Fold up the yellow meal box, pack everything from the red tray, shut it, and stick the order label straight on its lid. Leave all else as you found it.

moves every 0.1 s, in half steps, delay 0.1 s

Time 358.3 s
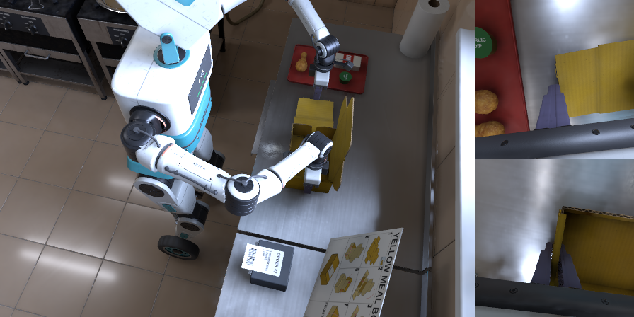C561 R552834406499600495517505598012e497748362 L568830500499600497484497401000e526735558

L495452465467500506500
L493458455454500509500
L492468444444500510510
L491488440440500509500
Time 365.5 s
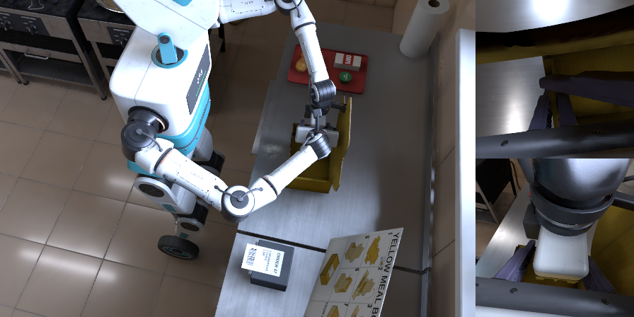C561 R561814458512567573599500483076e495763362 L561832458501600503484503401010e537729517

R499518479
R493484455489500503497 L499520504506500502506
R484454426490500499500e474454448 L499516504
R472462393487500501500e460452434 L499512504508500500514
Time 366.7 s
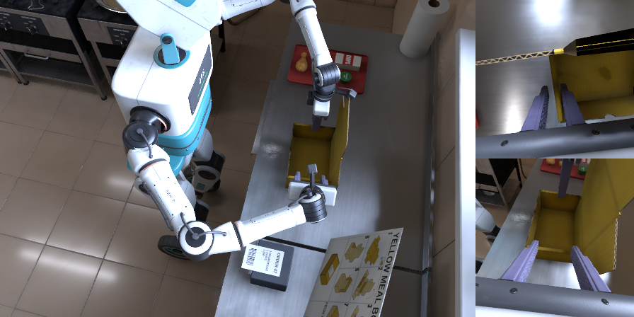C561 R550801395512571570599500483062e468754334 L561812461500600500490500400024e533720526

R528492385502500501497e520488509 L504478588499450502500
R538496394 L504488596501444502511
R527500437500500500497 L503492600502442501500e473504588
R511502480 L504492602500442500506e469520593
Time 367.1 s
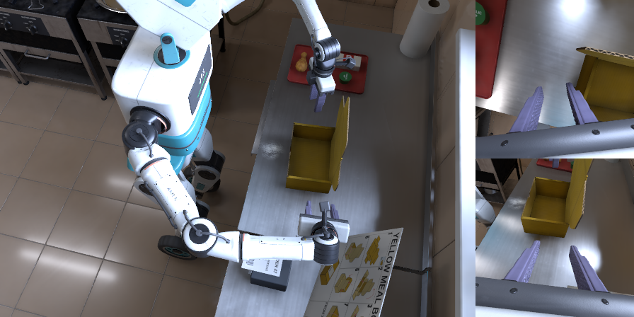C561 R556800374512569571599500483056e473753336 L562809479500600500526500403045e529717540

R504500499498500499497 L506496605500442500500e467528588
R502500501 L512502602502440501503e467532578
R500502500498500501497 L521510601502440501500e469530564
L527516600502442501504e468536558
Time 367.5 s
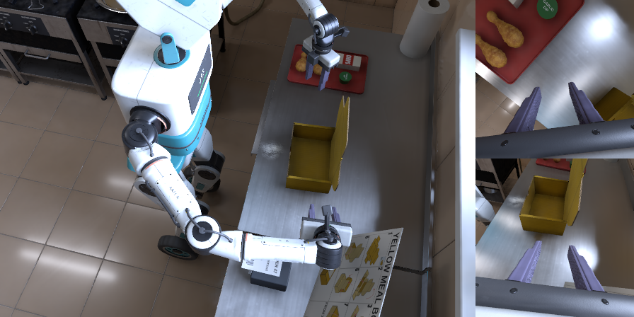C561 R557800373512570571599500483050e474752337 L564808502500600499566500425054e522722560

R502500501500500500497 L529520601502442501500e471536548
R502500501 L531520601502440501504
R500500500500500500497 L532520599500440500500
L529520594500444500500e478530529
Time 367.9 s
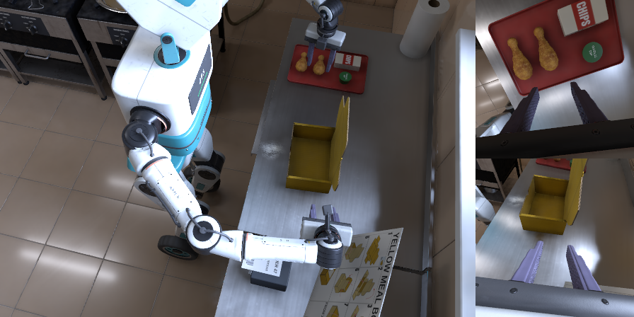C561 R557800374512570571599501483044e475752337 L570812525500600500593500463062e515729571

R500500500500500500497 L517514560502464501500e487524517
L507504520e497510505
Le500500500
R500502500
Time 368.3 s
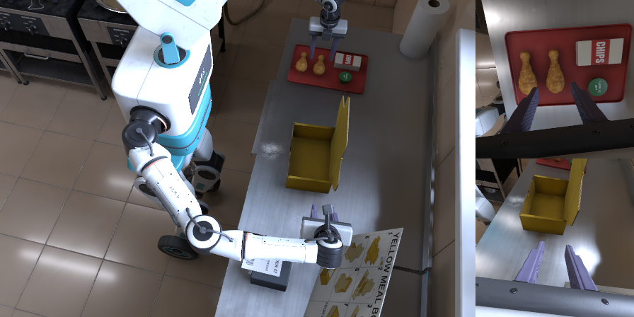C561 R557800373512570571599501483041e475752337 L573814535499600500599501484062e511734575

hold
hold
hold
L498500499
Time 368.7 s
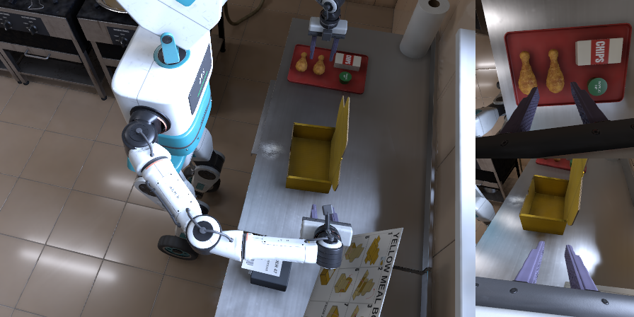C561 R557800374512570571599501483041e475752337 L573814535499600500599501483062e511734575

L498500499
hold
hold
L500534500500508500500
L502566501500514500500
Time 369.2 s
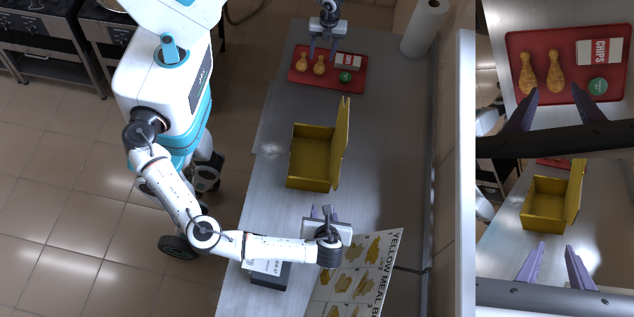C561 R557800374512570571599501483041e475752337 L573814535499600500599501483062e511734575

L502570501500510500500
L502560501
L500546500
L500532500
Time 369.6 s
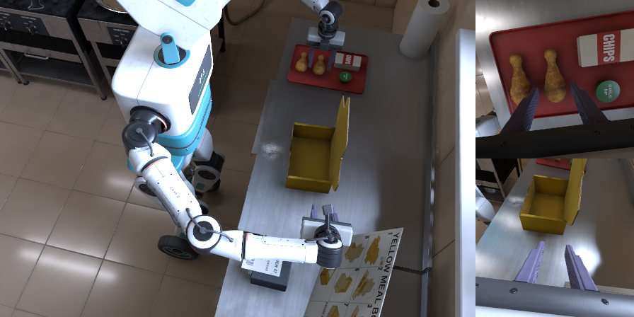C561 R557800374512570571599501483041e475752337 L574828535499600500597501477062e514738574

L500516500
hold
hold
L500500500500500500497
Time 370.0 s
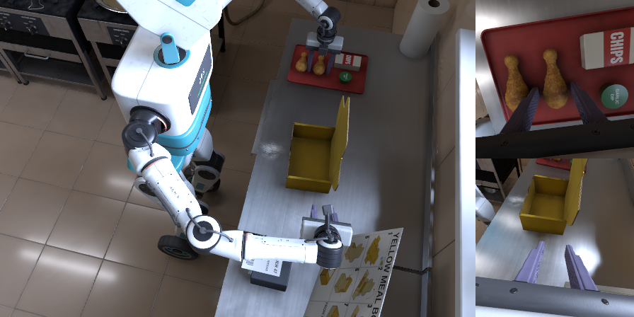C561 R557800374512570571599501483041e475752337 L573833535499600500597501477062e514739573

hold
hold
L500500500500500500497
hold
L500500500500500500497
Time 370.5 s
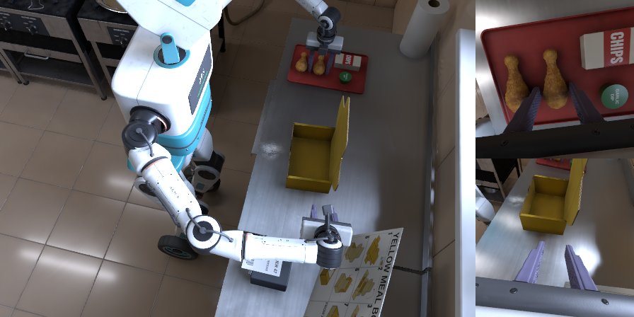C561 R557800374512570571599501483041e475752337 L573833535499600500597501477057e514739573

hold
L500500500500500500497
hold
L500500500500500500497
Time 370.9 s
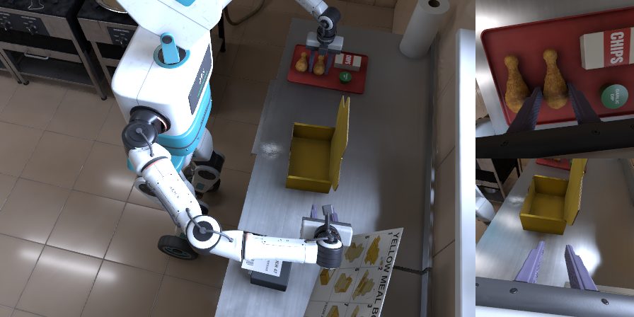C561 R557800374512570571599501483041e475752337 L573833535499600500597501477051e514739573

hold
L500500500500500500497
hold
L500500500500500500497
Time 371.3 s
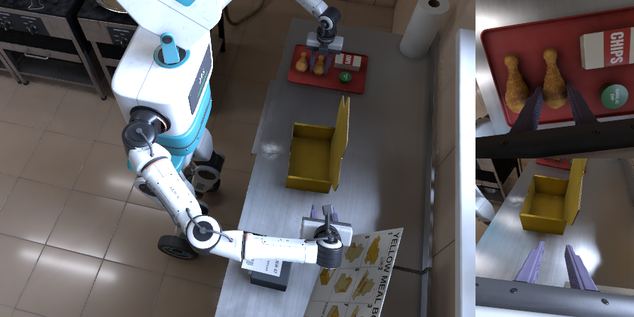C561 R557800374512570571599501483041e475752337 L573833535499600500597501477045e514739573

hold
hold
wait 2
L500458492e496478501
L498420477
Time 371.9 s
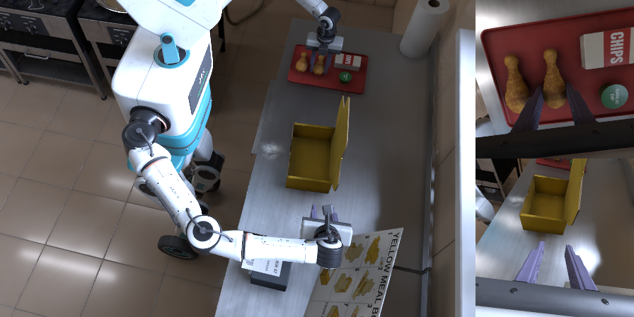C561 R557800374512570571599501483041e475752337 L573833535499600500597501477043e514739573

L490416450499500498500
L484432426499500496500
L482454404499498496500
L477470389500498494500
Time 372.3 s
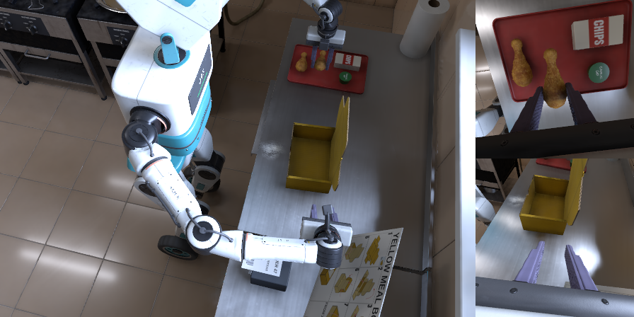C561 R557800374512570571599501483041e475753337 L571816525501600500597499477043e514733572

L475478382498498493500e535474451
L477480382498498493500e538472442
L477480384498498493500e538474435
L477480382498496493500e537478429
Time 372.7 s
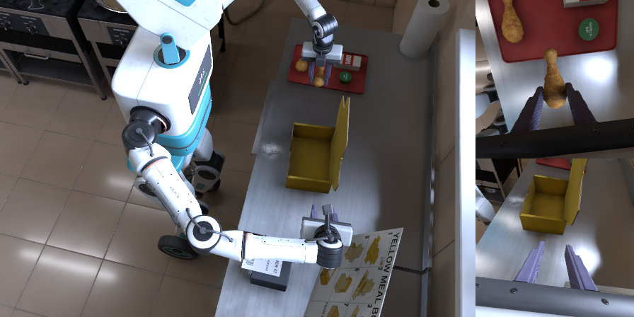C561 R557800374512570571599501483041e475752337 L566810496507600499597493479043e524726558

L478482380498496493500e536478418
L481488381497498495500e533482412
L486494381497498495500e529486404
L486500381497498495500e524492399
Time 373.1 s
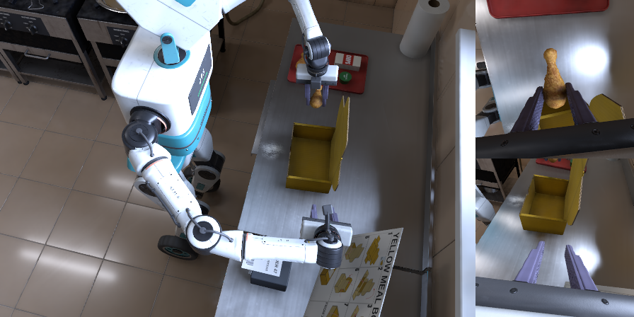C561 R557800374512570571599501483041e475752337 L562807473512599499597488481043e530723543

L488502379498498493500e517498395
L490504380498498493500e510502389
L490506380497500495500
L492506380497500495500
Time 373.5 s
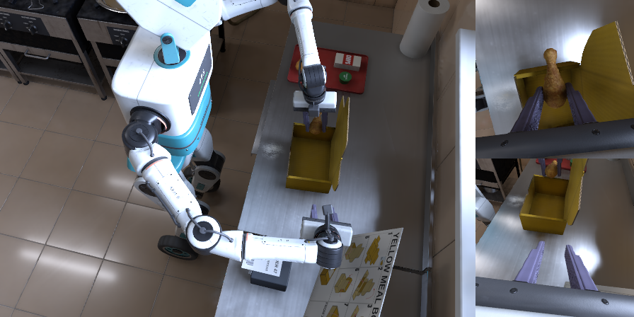C561 R557800374512570571599501483041e475752337 L560808446516599498597484483043e535722519

L492506380498498493500
L492504388498498493500
L495502431
hold
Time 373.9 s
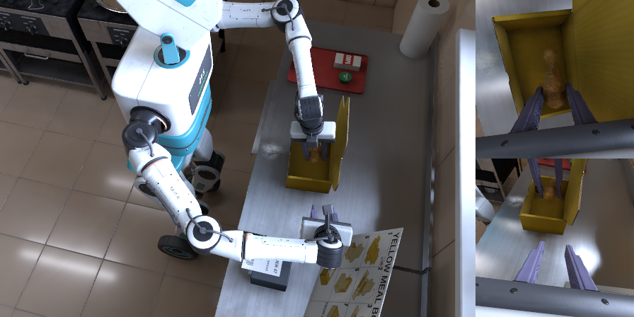C561 R557800374512570571599501483041e475752337 L557809420519598498597481484043e532726494

hold
hold
hold
L500500500
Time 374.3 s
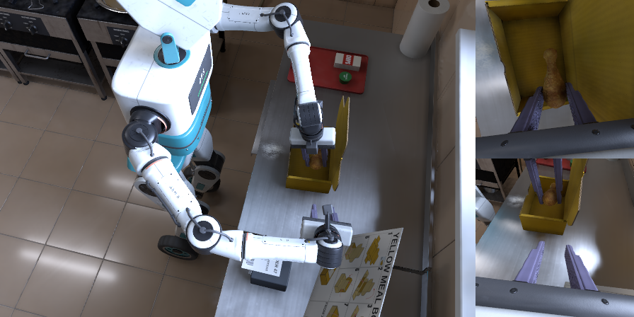C561 R557800374512570571599501483041e475752337 L558809417520598497597480484043e531727491

L504520499
L511554499
L515576498
L517582498
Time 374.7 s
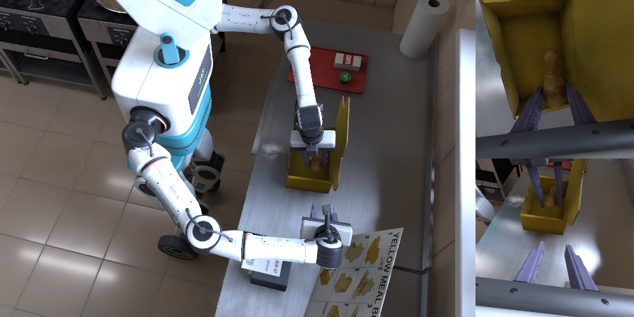C561 R557800374512570571599501483041e475752337 L559817417520598497597480484043e532733490

L515572500
L509552498
L507532498500500500507
hold
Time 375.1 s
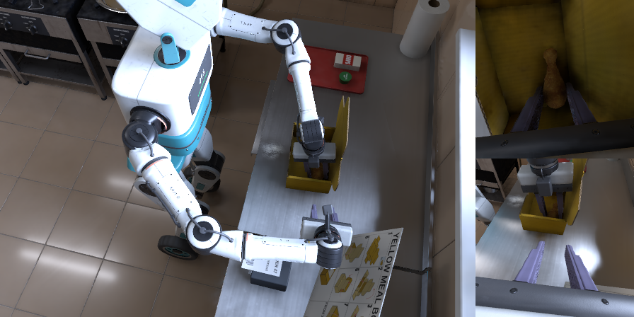C561 R557800374512570571599501483041e475752337 L562830416520598497597480484043e532740488

hold
hold
L495474503
L484426504
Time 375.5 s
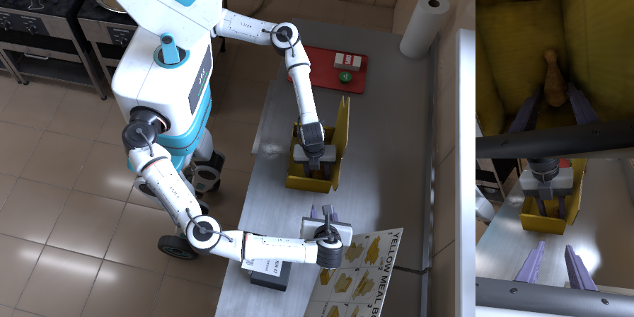C561 R557800374512570571599501483041e475752337 L562831416520598497597480484050e532740488

L480398513e501428529
L481402532
L490430561
L500468595501500504500
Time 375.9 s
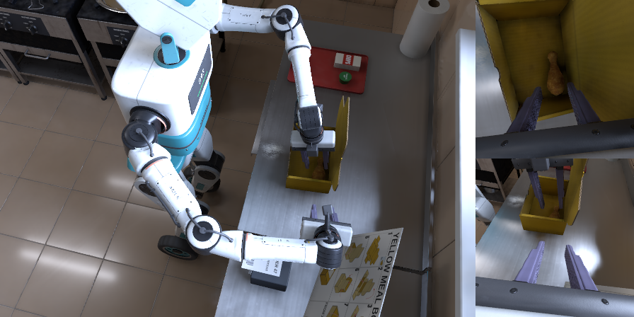C561 R557800374512570571599501483041e475752337 L558813420520598497597479484050e533728494

L506490613500502506500
L506496619500502506500
L506496619503500505500
L506498619503500505500e489492607
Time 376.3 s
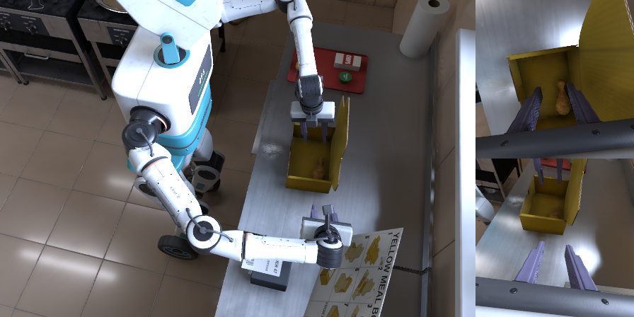C561 R557800374512570571599501483041e475752337 L559808446517598496597482483050e534722523

L506498619503500505500e481494605
L504498619502500507500e475504603
L504502619502500507500e468508599
L500506618502502507500
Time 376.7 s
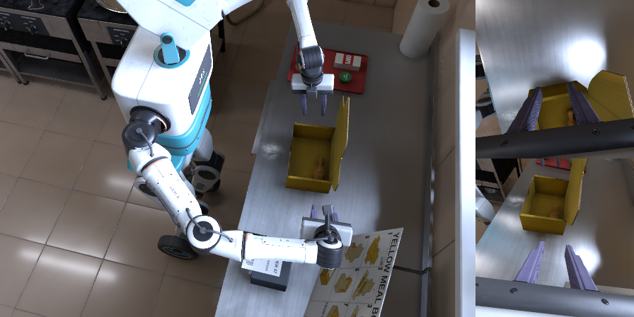C561 R557800374512570571599501483041e475753337 L560807472514599497598486483050e528722547

L499508615502502507504
L496510617504500507500
L494512616504500507507
L494514616502502507500e444524572
